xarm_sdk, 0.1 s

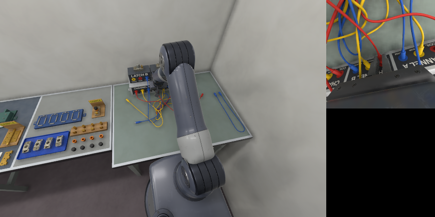R 663 44 53, 38 0 -92, 0 100 0, 11. Base. Camera 12 139 753, 56 -12 -82, -20 -98 0
arm.set_servo_cartesian([662.8, 44.2, 52.6, 179.8, 22.5, 179.8])
arm.set_gripper_position(88)
base.move(0.0, 0.0, 0.0)

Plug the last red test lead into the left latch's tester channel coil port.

arm.set_servo_cartesian([673.1, 43.6, 53.2, 179.8, 22.6, 179.8])
arm.set_gripper_position(3)
